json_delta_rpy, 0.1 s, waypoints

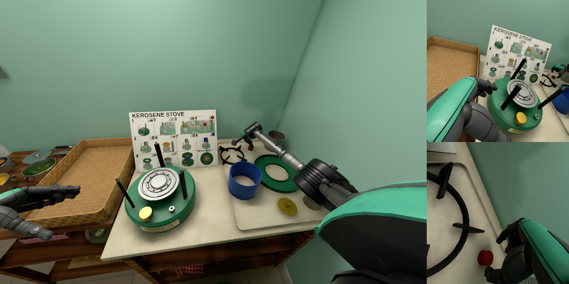R 634 -510 52, -3 -47 -88, 100 -6 0, 31, tips 15 15 124, 15 79 125, 7 44 74, -10 40 66, -21 39 59. L 400 219 241, -15 -79 -59, -99 11 10, 96, tips 15 12 123, 21 -106 124, 4 -106 125, -13 -107 122, -28 -104 102. Base. Head -23 35. Camera 108 -35 580, 72 -33 -61, -40 -92 2

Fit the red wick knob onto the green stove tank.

{"right": {"position": {"x": -4.0, "y": -9.2, "z": -20.0}, "rotation": {"roll": 0.5, "pitch": 0.8, "yaw": 0.1}, "grip": 0.25, "thumb": {"thumb_x": 0.0, "thumb_y": 7.0, "thumb_z": -1.0}, "index": {"index_x": 0.0, "index_y": -7.0, "index_z": -1.0}, "middle": {"middle_x": 0.0, "middle_y": 0.1, "middle_z": -0.5}, "ring": {"ring_x": -0.3, "ring_y": -0.7, "ring_z": -0.5}, "little": {"little_x": 0.7, "little_y": 0.3, "little_z": -0.7}}, "left": {"position": {"x": -0.2, "y": -0.3, "z": 0.4}}, "base": {"forward": 0.3, "left": 0.5, "turn_left": 0.0}}
